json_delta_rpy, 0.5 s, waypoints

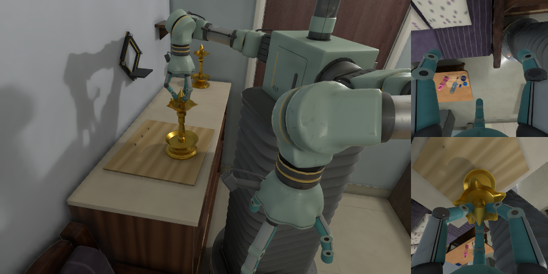R 397 -186 254, 0 0 -100, -99 13 0, 24, tips 0 -20 145, 17 10 146, -17 10 146. L 358 446 253, 0 0 -100, 0 -100 0, 142, tips 0 82 147, 71 -41 147, -71 -41 147. Base. Camera 557 666 624, -25 -81 -53, -96 27 5

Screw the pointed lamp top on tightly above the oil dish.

{"right": {"position": {"x": -0.1, "y": 0.2, "z": 1.7}, "rotation": {"roll": -0.5, "pitch": -0.2, "yaw": -72.5}, "grip": 0.07, "thumb": {"thumb_x": 0.0, "thumb_y": 10.2, "thumb_z": -3.9}, "index": {"index_x": -13.0, "index_y": -10.0, "index_z": -7.0}, "middle": {"middle_x": 13.3, "middle_y": -8.5, "middle_z": -6.9}}, "left": {"position": {"x": -0.1, "y": -0.6, "z": 0.2}, "rotation": {"roll": 0.1, "pitch": 0.0, "yaw": 0.0}}, "base": {"forward": 0.0, "left": -0.1, "turn_left": 0.0}}
